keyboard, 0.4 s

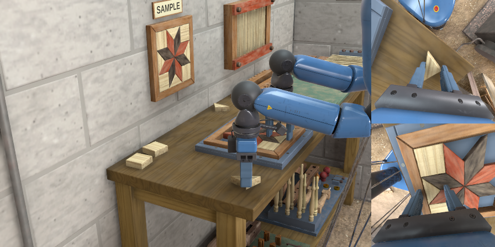R 267 533 1278, 0 100 0, -85 0 53, 54. L 135 555 1039, 0 100 0, -10 0 -99, 39. Base. Camera 580, -1 36 93, 100 4 0

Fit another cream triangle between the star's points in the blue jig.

R> d2 r11 w5 q2 L> r25 w4 q1 x4
